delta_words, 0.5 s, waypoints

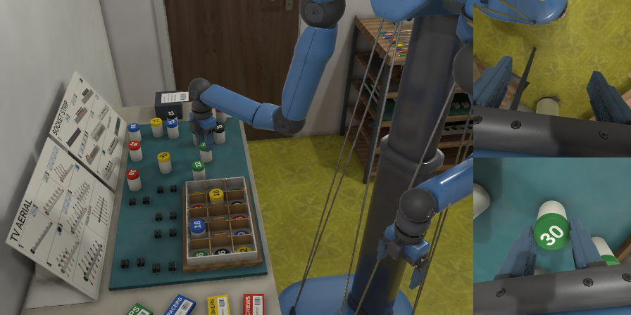R -143 952 1286, 0 100 0, 65 0 -76, 43. L 376 925 704, 0 100 0, 54 0 -84, 94. Base. Camera 1042, -2 62 78, 100 3 0

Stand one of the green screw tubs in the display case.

R right 2 up 76 near 16 ccw 23 close 11 L right 0 B500500500
